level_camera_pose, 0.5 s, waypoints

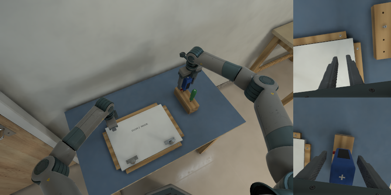R 255 934 665, 0 100 0, 90 0 44, 85. L -192 1006 404, 1 100 0, -45 1 89, 23. Base. Camera 1086, 1 85 52, 100 -1 0
R564733416500600500590500544085 L452751351501600500455501589023 B500500500

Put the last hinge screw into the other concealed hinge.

R564736416500600500590500544085 L427753371500600501455500589026
